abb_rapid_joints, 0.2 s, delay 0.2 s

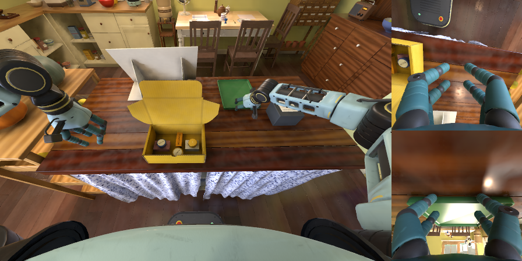R joints 90 45 -110 79 69 -45 -44, 658 -273 926, 54 1 -84, -3 100 -1, 70, tips 19 -43 131, 19 43 131, -19 43 131, -19 -43 131. L joints 67 83 -52 127 96 -104 -38, 363 330 1068, 0 2 -100, -16 99 2, 25, tips 19 21 131, 19 -21 131, -19 -21 131, -19 21 131. Torso joints 732. Base. Head -1 54. Camera 127 0 1423, 59 -1 -81, -1 -100 0
T_ROB_R: MoveAbsJ [90.3,45.0,-110.2,79.5,69.1,-44.6,-44.5], vmax, fine, tool0;
T_ROB_R: g_MoveTo 70.2;
T_ROB_R: Set_thumb [18.8,-43.1,131.1];
T_ROB_R: Set_index [18.6,43.3,130.9];
T_ROB_R: Set_middle [-18.6,42.8,131.0];
T_ROB_R: Set_ring [-18.6,-42.8,131.3];
T_ROB_L: MoveAbsJ [66.8,83.4,-52.2,126.6,95.7,-104.2,-37.7], vmax, fine, tool0;
T_ROB_L: g_MoveTo 25.2;
T_ROB_L: Set_thumb [19.0,20.8,131.4];
T_ROB_L: Set_index [18.6,-20.6,131.1];
T_ROB_L: Set_middle [-18.6,-20.6,131.0];
T_ROB_L: Set_ring [-18.6,21.1,131.1];
Set_torso [732.4];
Set_base [0.0,0.0,0.0];
Set_head [-0.5,53.6];

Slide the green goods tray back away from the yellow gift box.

T_ROB_R: MoveAbsJ [92.3,45.3,-108.0,78.7,70.3,-46.4,-46.8], vmax, fine, tool0;
T_ROB_R: g_MoveTo 69.8;
T_ROB_R: Set_thumb [18.6,-42.6,130.9];
T_ROB_R: Set_index [18.6,43.5,130.8];
T_ROB_R: Set_middle [-18.6,43.3,130.8];
T_ROB_R: Set_ring [-18.6,-43.4,130.9];
T_ROB_L: MoveAbsJ [66.8,83.7,-52.1,126.9,96.0,-104.1,-37.6], vmax, fine, tool0;
T_ROB_L: g_MoveTo 25.6;
T_ROB_L: Set_thumb [19.0,21.0,131.4];
T_ROB_L: Set_index [18.6,-20.9,131.2];
T_ROB_L: Set_middle [-18.6,-21.3,131.0];
T_ROB_L: Set_ring [-18.6,20.7,131.4];
Set_base [0.1,0.0,0.0];
Set_head [-0.4,53.6];
